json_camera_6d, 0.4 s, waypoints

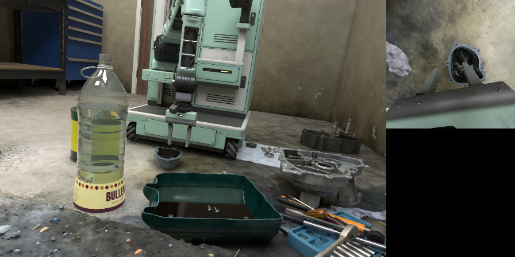R -56 53 1032, -12 98 17, -99 -13 8, 56. Camera 390, 11 -97 -22
{"arm": {"position": [-0.056, 0.053, 1.032], "rotation": [-0.101, 0.159, -0.982, -0.988, -0.134, 0.080], "gripper": 0.056}}

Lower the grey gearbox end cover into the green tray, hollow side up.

{"arm": {"position": [-0.051, 0.077, 1.066], "rotation": [-0.192, 0.191, -0.963, -0.974, -0.154, 0.164], "gripper": 0.056}}
